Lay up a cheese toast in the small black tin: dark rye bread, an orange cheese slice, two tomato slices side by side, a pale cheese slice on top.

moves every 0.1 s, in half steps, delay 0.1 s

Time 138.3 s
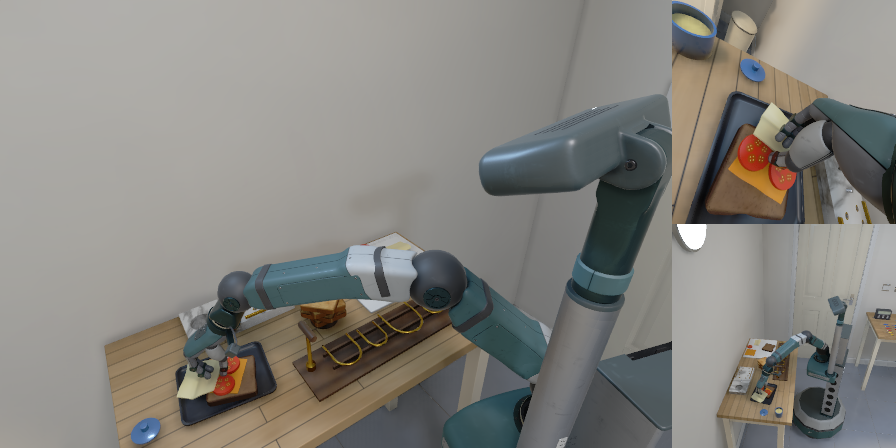C530 R425675395512599506401512506016t515531625i521562625m504562626e534607380

R497502500500500508500t500506499i500495500
R497500500501500511500i500498500m500498499
R497500500502500513500t501509497i500495498m500497498
R497500500502500513500t502512496i500492497m500496498
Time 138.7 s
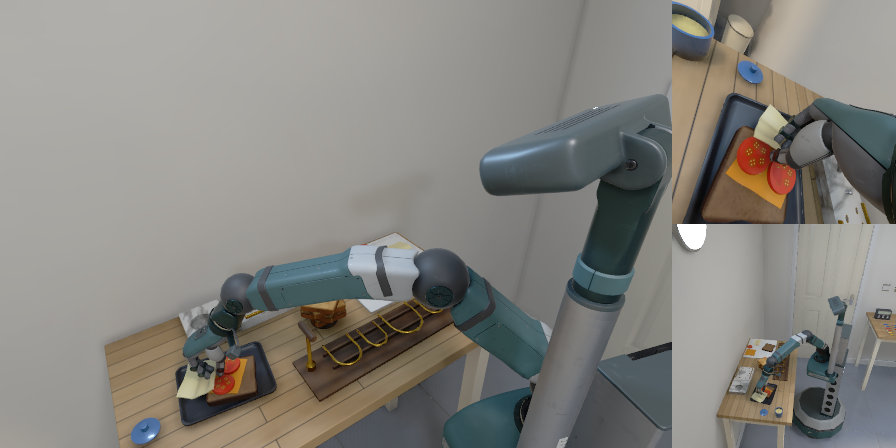C530 R424675396507600506400507507008t514535625i521560626m504557626e535605380

R500500500502500510500t502512496
hold
hold
Rt501507498
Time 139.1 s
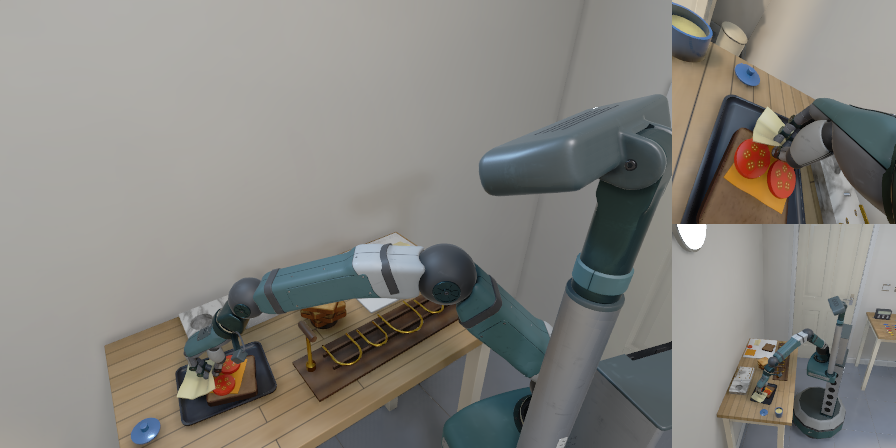C530 R424675396500600507400500507001t515540623i522558625m504554624e538603380

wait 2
R500494500
R500488500
R503484500
R506484500
R511486499
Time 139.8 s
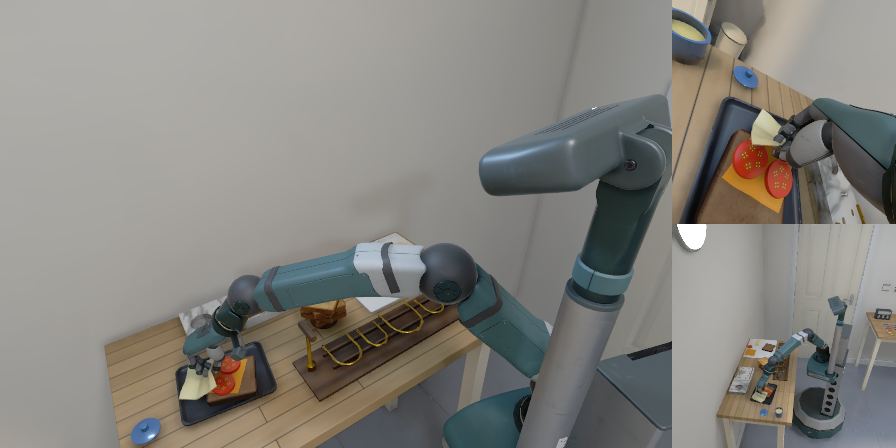C530 R424673396500600507400500506001t515540623i522558625m504554624e538602379

R516490501
R521492500i499493498
R525496499
R528498498
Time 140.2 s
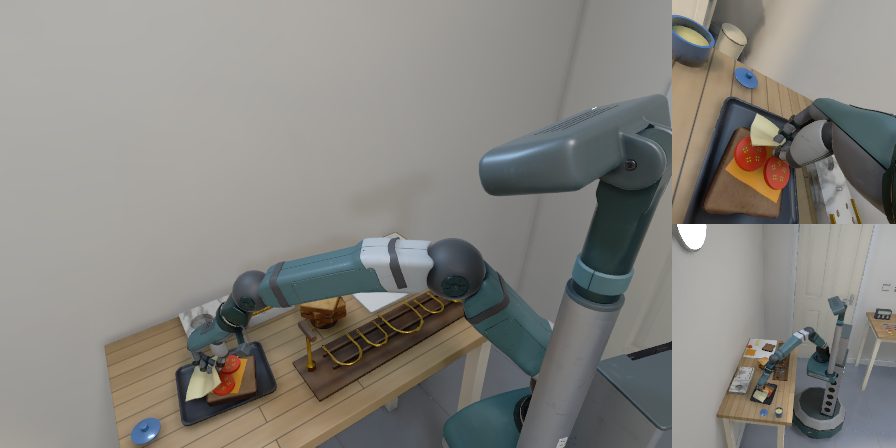C530 R428671395500600508400500507001t515541623i521558625m504554624e542599379

R530500500
R530502500
R530506500501500499500
R524506500
